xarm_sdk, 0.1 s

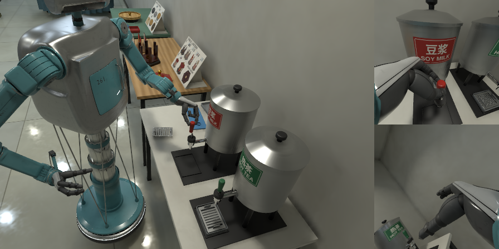R 220 -357 286, 90 41 13, 35 -88 32, 96, tips 15 -12 123, 21 106 124, 4 106 125. L 491 111 298, 42 -55 -72, -75 -66 6, 12, tips 16 -26 124, 16 -60 126, 7 -45 63. Base. Camera 705 -801 1036, -20 75 -63, 95 31 8
right.set_servo_cartesian([219.9, -357.1, 286.2, 67.3, -70.0, 135.8])
right.set_gripper_position(850)
right.move_thumb(15.0, -12.0, 123.1)
right.move_index(21.2, 105.6, 124.3)
right.move_middle(4.0, 106.3, 125.3)
left.set_servo_cartesian([491.0, 110.5, 298.4, 175.4, -43.5, -45.6])
left.set_gripper_position(102)
left.move_thumb(15.5, -25.9, 124.1)
left.move_index(16.0, -60.3, 125.8)
left.move_middle(6.9, -44.6, 63.2)
base.move(0.0, 0.0, 0.0)

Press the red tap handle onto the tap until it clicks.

right.set_servo_cartesian([219.9, -357.3, 286.2, 67.3, -70.0, 135.8])
left.set_servo_cartesian([497.9, 102.8, 297.2, 175.4, -43.5, -45.5])
left.set_gripper_position(0)
left.move_thumb(17.3, -44.1, 118.8)
left.move_index(18.8, -41.7, 119.0)
base.move(0.0, -0.1, 0.0)
